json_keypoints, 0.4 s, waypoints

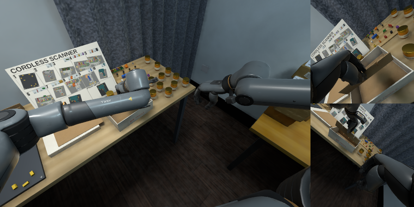R 472 -306 169, 1 0 -100, 87 49 0, 24, tips 17 26 123, 25 67 124, 6 67 125, -13 40 66. L 624 6 118, 3 8 -100, -88 -47 -7, 0, tips 17 -39 123, 24 -54 125, 6 -53 124, -14 -42 56. Base. Camera 127 -18 612, 66 -15 -74, -22 -97 0
{"right": {"points": [471.6, -306.4, 289.1, 453.0, -317.3, 169.0, 491.5, -295.7, 169.2], "thumb": [17.1, 26.4, 123.2], "index": [25.3, 67.0, 124.4], "middle": [5.6, 67.2, 124.6], "ring": [-13.1, 40.3, 66.4]}, "left": {"points": [620.2, -4.0, 237.1, 615.0, 1.5, 116.9, 632.6, 10.8, 118.2], "thumb": [16.8, -39.2, 123.0], "index": [24.1, -53.5, 124.9], "middle": [5.6, -53.2, 124.2], "ring": [-13.5, -42.4, 56.4]}, "base": [0.0, 0.0, 0.000]}

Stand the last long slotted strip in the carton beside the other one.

{"right": {"points": [471.9, -306.4, 289.2, 453.4, -317.3, 169.1, 491.8, -295.7, 169.3], "thumb": [17.2, 26.7, 123.5], "index": [25.2, 66.9, 124.4], "ring": [-13.3, 40.5, 65.9]}, "left": {"points": [622.3, -6.4, 229.9, 617.1, -0.9, 109.7, 634.7, 8.4, 111.1], "thumb": [18.8, -54.0, 118.0], "index": [23.1, -43.7, 121.1], "middle": [5.6, -47.4, 120.7], "ring": [-13.4, -42.4, 56.4]}, "base": [-0.2, 0.0, 0.000]}
